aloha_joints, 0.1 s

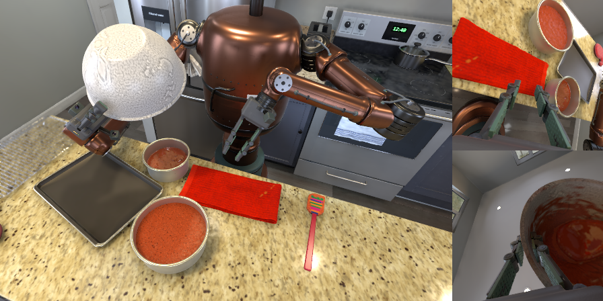R joints 31 38 -14 86 -5 54 90, 637 -221 376, 23 71 66, -97 14 18, 18. L joints 67 59 -50 133 -113 78 93, 447 54 136, 43 -36 -83, 2 -91 41, 37. Torso joints 424. Camera 1029 175 712, -70 -18 -70, -28 96 4
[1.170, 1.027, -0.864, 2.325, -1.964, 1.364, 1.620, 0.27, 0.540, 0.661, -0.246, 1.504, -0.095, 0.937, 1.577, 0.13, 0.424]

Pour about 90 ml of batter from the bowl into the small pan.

[1.169, 1.028, -0.864, 2.325, -1.964, 1.363, 1.620, 0.27, 0.528, 0.585, -0.159, 1.521, -0.108, 0.890, 1.440, 0.00, 0.424]
